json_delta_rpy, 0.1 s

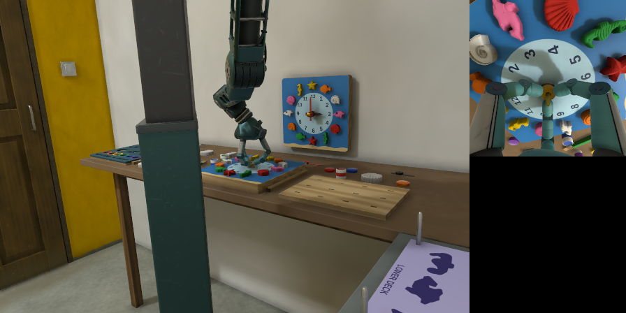R 106 369 37, 0 0 -100, -98 19 0, 20, tips 0 -18 136, 16 9 136, -16 9 136. Base. Camera -71 -733 325, 11 97 -22, 99 -13 -6

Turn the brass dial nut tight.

{"arm": {"position": {"x": 0.1, "y": 0.9, "z": -0.1}, "rotation": {"roll": 0.0, "pitch": 0.0, "yaw": -10.5}, "grip": 0.03}}
